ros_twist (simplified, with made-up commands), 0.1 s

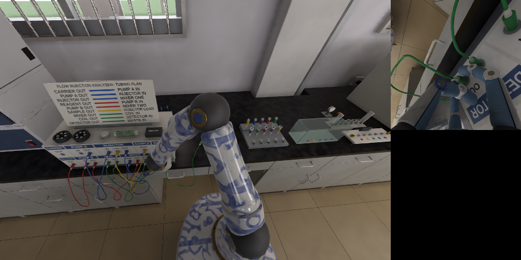R 424 276 49, 46 1 -89, 89 2 46, 29, tips 0 28 103, 17 4 140, -20 8 142. Base. Head -5 47. Camera 19 144 747, 68 -6 -73, -9 -100 0

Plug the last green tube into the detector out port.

twist: {linear: {x: -0.021, y: -0.002, z: 0.077}, angular: {x: 0.00, y: 0.00, z: 0.00}}
gripper: {position: 0.035}
thumb: {thumb_x: 0.000, thumb_y: 0.000, thumb_z: 0.000}
index: {index_x: 0.014, index_y: 0.020, index_z: 0.012}
middle: {middle_x: 0.010, middle_y: -0.003, middle_z: 0.004}
cmd_vel: {linear: {x: 0.000, y: 0.000}, angular: {z: 0.00}}
head: {pan: 0.00, tilt: 0.00}
